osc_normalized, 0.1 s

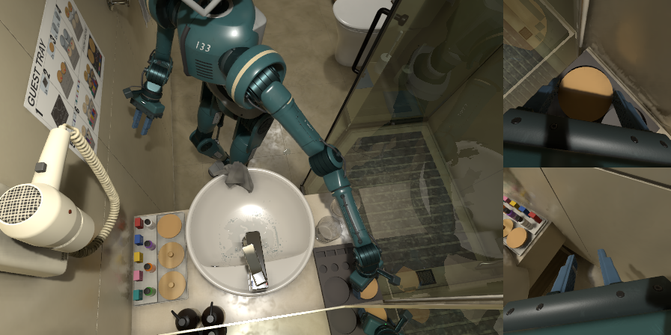R 369 -41 982, 66 14 -74, 20 -98 0, 35. L 92 863 836, 0 45 -89, 100 2 2, 87. Base. Camera 458 641 1912, -29 -30 -91, -76 64 3

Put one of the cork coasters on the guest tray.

[0.000, 0.000, 0.000, 0.000, 0.000, 0.000, 0.36, 0.004, 0.009, -0.004, 0.000, 0.000, 0.000, -0.51, 0.000, 0.000, 0.000]
